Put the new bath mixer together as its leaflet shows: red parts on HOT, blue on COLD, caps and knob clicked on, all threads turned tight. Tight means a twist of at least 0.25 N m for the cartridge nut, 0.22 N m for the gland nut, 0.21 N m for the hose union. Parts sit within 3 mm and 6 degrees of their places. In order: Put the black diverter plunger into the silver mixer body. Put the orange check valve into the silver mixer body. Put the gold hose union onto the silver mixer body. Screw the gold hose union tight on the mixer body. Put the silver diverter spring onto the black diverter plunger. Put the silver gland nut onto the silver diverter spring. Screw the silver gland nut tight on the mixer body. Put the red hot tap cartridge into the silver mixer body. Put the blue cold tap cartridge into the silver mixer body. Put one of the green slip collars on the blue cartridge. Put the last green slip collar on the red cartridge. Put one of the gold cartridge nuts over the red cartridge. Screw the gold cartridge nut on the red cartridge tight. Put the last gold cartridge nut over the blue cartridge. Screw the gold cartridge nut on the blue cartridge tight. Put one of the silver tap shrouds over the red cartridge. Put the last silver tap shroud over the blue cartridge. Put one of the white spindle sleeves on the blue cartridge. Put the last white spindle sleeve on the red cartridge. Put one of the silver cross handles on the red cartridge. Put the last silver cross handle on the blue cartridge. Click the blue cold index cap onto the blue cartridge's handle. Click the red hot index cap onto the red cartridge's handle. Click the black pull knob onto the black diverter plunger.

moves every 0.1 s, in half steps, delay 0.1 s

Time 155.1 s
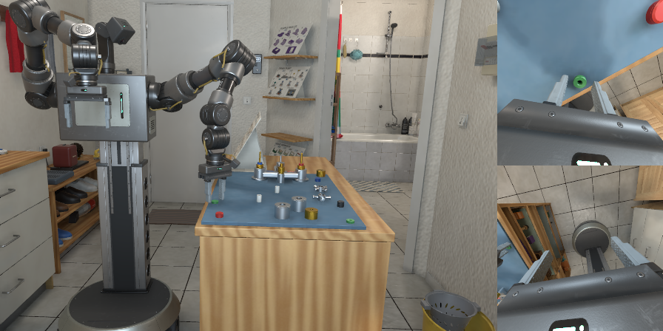C512 R377538567500600500400500496110e321448600 L477601581499600500426500433045e493479612

hold
hold
L500500500
L500500500500500500460
L500500500500500500460
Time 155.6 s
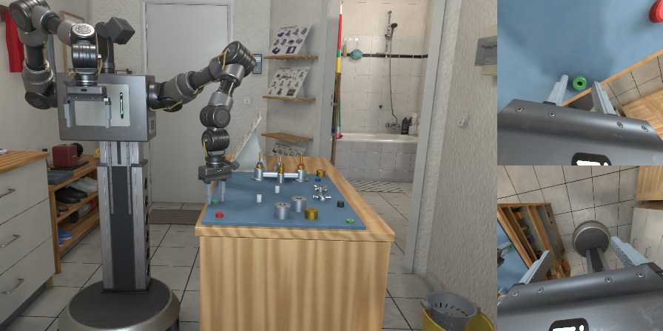C512 R376538567500600500400500496110e321448600 L476602581499600500426499433045e493480612

L500500500500500500460
L500500500500500500467
hold
hold
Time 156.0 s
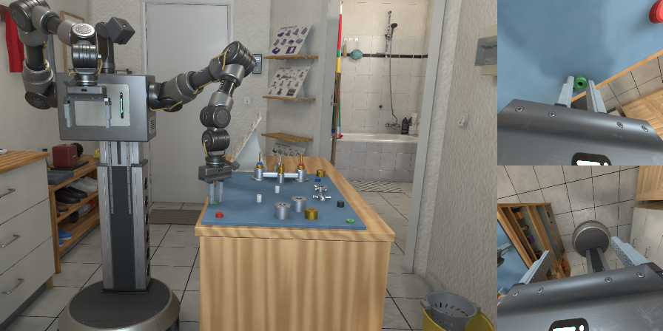C512 R377538567500600500400500496110e321448600 L476602581499600500426499433024e493480612

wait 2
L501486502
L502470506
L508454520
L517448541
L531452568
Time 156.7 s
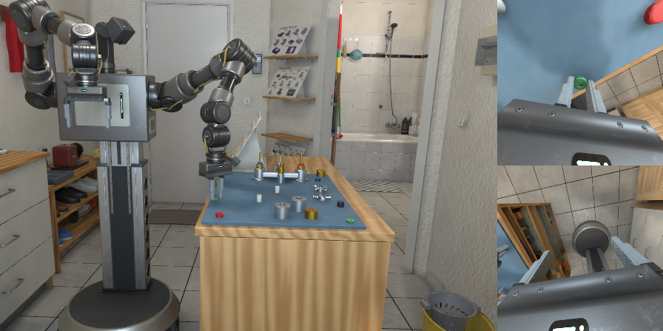C512 R377538567500600500400500496110e321448600 L477599582499600500426499433024e494477615

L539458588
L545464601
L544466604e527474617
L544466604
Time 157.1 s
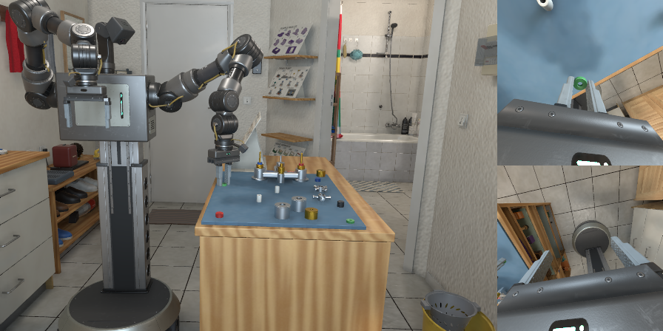C512 R377538567500600500400500496110e321448600 L484589597499600499426499433024e501472634

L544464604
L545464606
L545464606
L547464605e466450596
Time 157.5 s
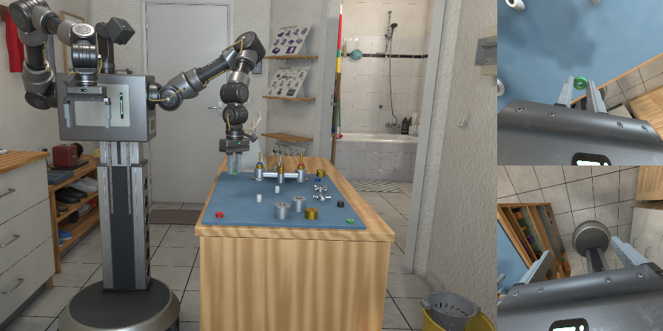C512 R376538567500600500400500497110e321448600 L492583617499600499426499433024e503466657

L547462605
L547462605
L544462604
L546464603
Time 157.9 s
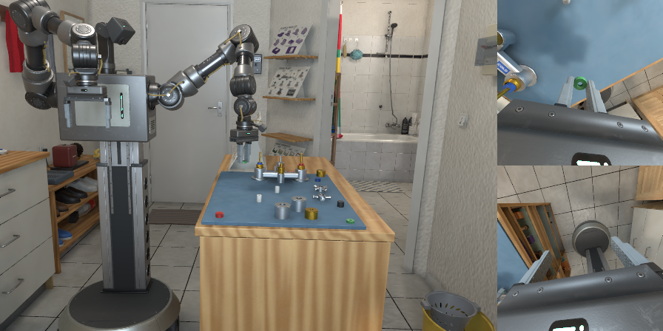C512 R377538567500600500400500496110e321448600 L501576636499600499426499433024e496457676

L546464603
L546464603
L543466602
L539472593
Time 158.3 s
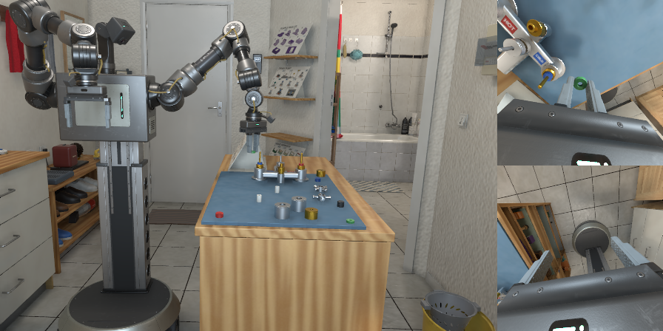C512 R377538567500600500400500496110e321448600 L510569656499600499426499433024e487452691

L534482577
L525502555
L516518533
L507522515
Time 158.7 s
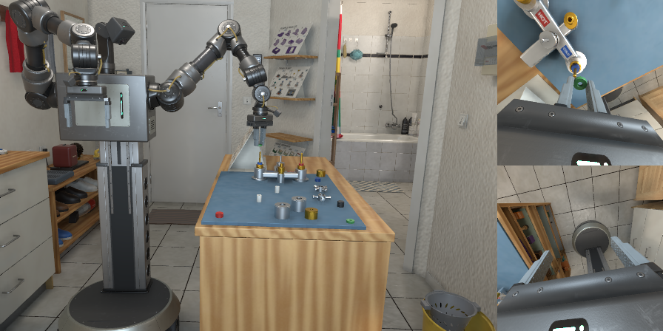C512 R376538567500600500400500496110e321448600 L516566670499600499426499433024e482450699

L503514503
L500506500
hold
L498500501
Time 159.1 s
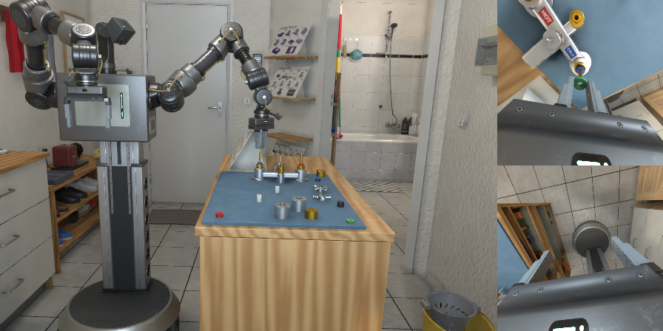C512 R377538567500600500400500496110e321448600 L518569673499600500426499433024e484452700

hold
hold
hold
hold
L499502498
